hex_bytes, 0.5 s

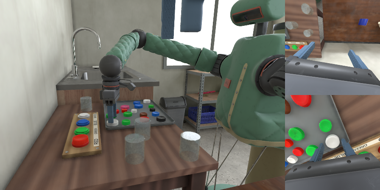R -121 266 690, 0 100 0, -3 0 -100, 57. L 46 -32 257, 0 100 0, 6 0 -100, 110. Camera 301, 0 24 97, 100 -1 0

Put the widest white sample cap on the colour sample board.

8007FE8D08008007FF7BC8017FD7FE8008007FF000
